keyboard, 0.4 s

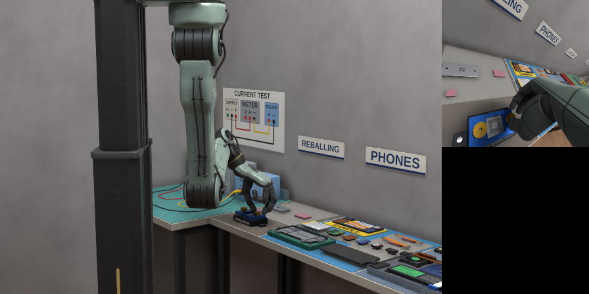R 121 523 1989, 0 100 3, 98 1 -18, 17, tips 17 43 146, 31 79 150, 8 80 150, -14 49 77. Base. Camera 578, 0 16 99, 100 1 0

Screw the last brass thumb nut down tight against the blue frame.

> z21 thumb 1 -5 1 index 0 -1 0
